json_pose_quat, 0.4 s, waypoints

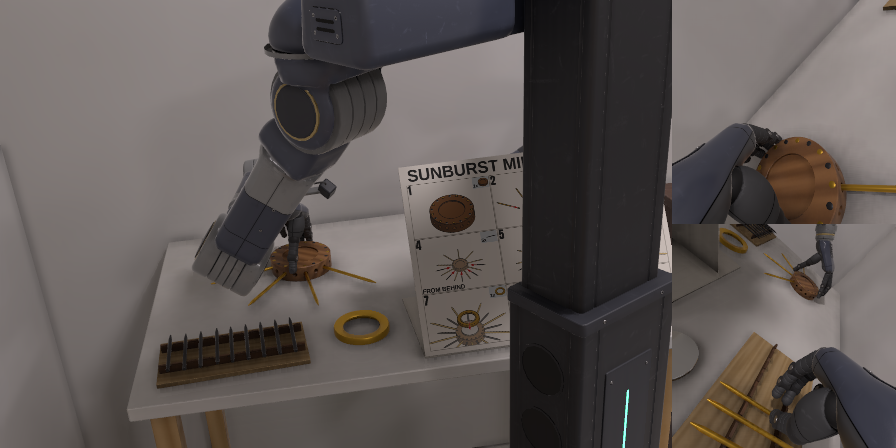R 392 -411 861, 0 1 -100, 46 89 1, 10, tips 15 34 125, 24 60 125, 7 60 125, -10 40 66, -22 39 60. L 575 11 830, 0 0 -100, -74 67 0, 96, tips 14 21 119, 21 -111 122, 4 -110 124, -13 -106 121, -28 -101 104. Base. Camera -626 634 1479, 79 -47 -40, -54 -84 -9
{"right": {"position": [0.392, -0.411, 0.861], "rotation": [0.001, -0.237, -0.972, -0.005], "gripper": 0.010, "thumb": [0.015, 0.034, 0.125], "index": [0.024, 0.060, 0.125], "middle": [0.007, 0.060, 0.125], "ring": [-0.010, 0.040, 0.066], "little": [-0.022, 0.039, 0.060]}, "left": {"position": [0.575, 0.011, 0.830], "rotation": [0.000, 0.408, -0.913, 0.001], "gripper": 0.096, "thumb": [0.014, 0.021, 0.119], "index": [0.021, -0.111, 0.122], "middle": [0.004, -0.110, 0.124], "ring": [-0.013, -0.106, 0.121], "little": [-0.028, -0.101, 0.104]}, "base": [0.000, 0.000, 0.000]}

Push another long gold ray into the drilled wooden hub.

{"right": {"position": [0.393, -0.411, 0.861], "rotation": [0.001, -0.236, -0.972, -0.004], "thumb": [0.015, 0.035, 0.125], "little": [-0.021, 0.039, 0.060]}, "left": {"position": [0.574, 0.011, 0.830], "rotation": [0.001, 0.408, -0.913, 0.000], "thumb": [0.016, 0.007, 0.122], "index": [0.021, -0.100, 0.125], "middle": [0.004, -0.106, 0.124], "ring": [-0.013, -0.104, 0.122], "little": [-0.028, -0.103, 0.102]}}
